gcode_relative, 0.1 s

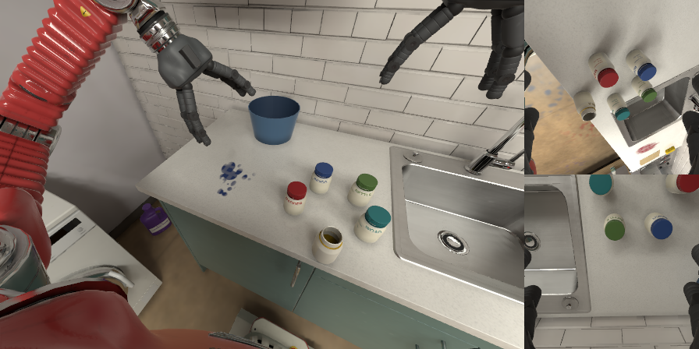R 528 -89 365, 0 0 -100, 0 100 0, 126, tips 18 -74 147, 18 74 147, -18 74 147, -18 -74 147. L 424 268 278, 26 -43 -86, 88 -26 39, 126, tips 18 74 147, 18 -74 147, -18 -74 147, -18 74 147. Camera 103 34 474, 65 29 -70, 41 -91 0

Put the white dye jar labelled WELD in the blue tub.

T2 G91 G1 X0.7 Y-23.3 Z-3.4 A1.7 B-0.9 C-4.0 S126.1
